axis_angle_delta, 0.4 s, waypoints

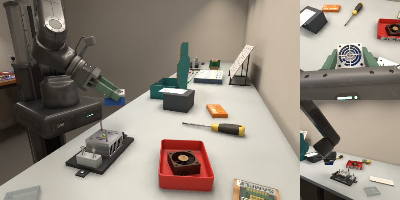R 405 5 936, 53 59 -62, 73 -68 -2, 59. Camera 852 -383 1089, -60 75 -29, 78 62 -1

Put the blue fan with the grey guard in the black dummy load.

position: 5.4 -8.7 -0.8; rotation: -0.01 -0.01 -1.00 24.7; gripper: 5.0
